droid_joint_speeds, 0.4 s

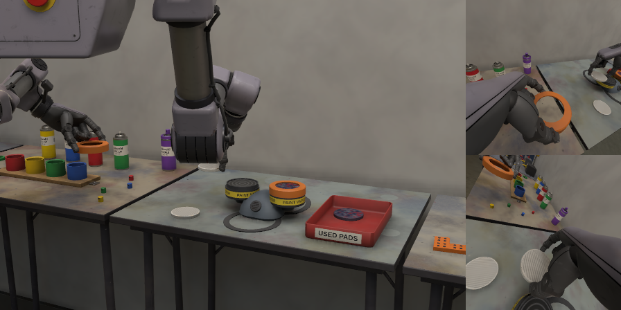R joints 19 0 89 22 -78 -32, 566 -204 109, -3 4 -100, 83 55 0, 43, tips 15 7 124, 24 86 126, 5 44 64, -12 42 58, -28 39 53. L joints 31 2 73 47 -84 -8, 585 124 144, -32 -54 -77, -90 43 7, 53, tips 15 -1 124, 25 -93 126, 5 -45 62, -12 -43 56, -28 -40 51. Torso joints 531. Base. Camera -902 -384 499, 97 9 -24, 9 -100 -1

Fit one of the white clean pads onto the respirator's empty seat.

[-0.22, 0.48, 0.32, 0.46, -0.06, 0.10, 0.70, 0.000, 0.000, 0.000, 0.000, 0.000, 0.000, 0.000, 0.000, 0.000, 0.000, 0.000, 0.000, 0.000, 0.000, 0.000, 0.00, 0.00, 0.00, 0.00, 0.00, 0.00, 0.60, -0.004, 0.001, -0.002, 0.000, 0.000, 0.000, 0.000, 0.000, 0.000, 0.000, 0.000, 0.000, 0.000, 0.000, 0.000, 0.000, 0.000, 0.000, 0.000]
